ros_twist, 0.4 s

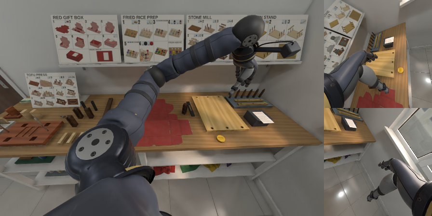R 530 -264 1160, 0 0 -100, 100 0 0, 96, tips 15 -12 123, 21 106 124, 4 106 125, -13 107 122, -28 104 102. L 593 216 1251, 0 0 -100, -100 0 0, 96, tips 15 12 123, 21 -106 124, 4 -106 125, -13 -107 122, -28 -104 102. Base. Head 55 40. Camera 99 69 1482, 44 63 -64, 82 -57 0

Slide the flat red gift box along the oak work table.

right_twist: {linear: {x: 0.000, y: 0.001, z: 0.001}, angular: {x: 0.00, y: 0.00, z: 0.00}}
right_gripper: {position: 0.096}
right_thumb: {thumb_x: 0.000, thumb_y: 0.000, thumb_z: 0.000}
right_index: {index_x: 0.000, index_y: 0.000, index_z: 0.000}
right_middle: {middle_x: 0.000, middle_y: 0.000, middle_z: 0.000}
right_ring: {ring_x: 0.000, ring_y: 0.000, ring_z: 0.000}
right_little: {little_x: 0.000, little_y: 0.000, little_z: 0.000}
left_twist: {linear: {x: 0.000, y: 0.001, z: 0.000}, angular: {x: 0.00, y: 0.00, z: 0.00}}
left_gripper: {position: 0.096}
left_thumb: {thumb_x: 0.000, thumb_y: 0.000, thumb_z: 0.000}
left_index: {index_x: 0.000, index_y: 0.000, index_z: 0.000}
left_middle: {middle_x: 0.000, middle_y: 0.000, middle_z: 0.000}
left_ring: {ring_x: 0.000, ring_y: 0.000, ring_z: 0.000}
left_little: {little_x: 0.000, little_y: 0.000, little_z: 0.000}
cmd_vel: {linear: {x: 0.000, y: 0.000}, angular: {z: 0.593}}
head: {pan: 0.00, tilt: 0.00}
